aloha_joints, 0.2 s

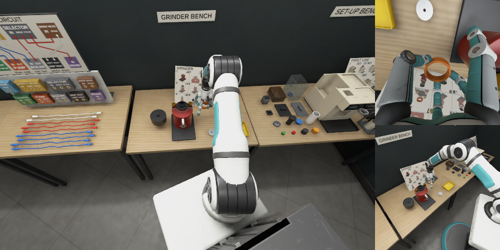R joints 24 61 72 0 47 -45, 654 -260 174, 0 0 -100, 93 36 0, 53, tips 0 -34 146, 89 -29 145, 20 28 146, -21 28 147, -91 -30 144. Torso joints 831. Base. Camera 10 155 1007, 52 -24 -82, -41 -91 0
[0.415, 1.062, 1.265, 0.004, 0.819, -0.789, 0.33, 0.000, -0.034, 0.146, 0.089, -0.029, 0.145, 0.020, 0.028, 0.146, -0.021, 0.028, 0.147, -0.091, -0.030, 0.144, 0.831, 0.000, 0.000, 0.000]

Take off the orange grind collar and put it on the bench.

[0.432, 1.187, 1.195, 0.004, 0.757, -0.972, 0.24, 0.000, -0.023, 0.143, 0.089, -0.029, 0.145, 0.015, 0.020, 0.144, -0.016, 0.021, 0.144, -0.089, -0.029, 0.145, 0.831, 0.000, 0.000, 0.000]
